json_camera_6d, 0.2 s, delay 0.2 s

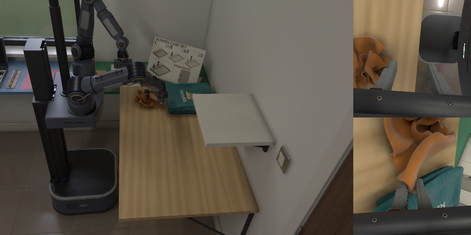R -101 -120 2121, -3 23 97, -2 -97 23, 13. L -335 -247 2043, -5 89 44, -99 2 -15, 51. Base. Camera 2172, 9 -76 -64
{"right": {"position": [-0.101, -0.120, 2.121], "rotation": [-0.999, 0.011, -0.032, -0.018, -0.973, 0.230], "gripper": 0.013}, "left": {"position": [-0.335, -0.247, 2.043], "rotation": [0.141, 0.446, -0.884, -0.989, 0.016, -0.150], "gripper": 0.051}, "base": [0.000, 0.000, 0.000]}

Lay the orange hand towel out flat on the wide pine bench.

{"right": {"position": [-0.108, -0.152, 2.058], "rotation": [-0.997, 0.063, 0.033, -0.049, -0.947, 0.318], "gripper": 0.009}, "left": {"position": [-0.335, -0.247, 2.043], "rotation": [0.141, 0.446, -0.884, -0.989, 0.017, -0.149], "gripper": 0.051}, "base": [0.000, 0.000, 0.000]}
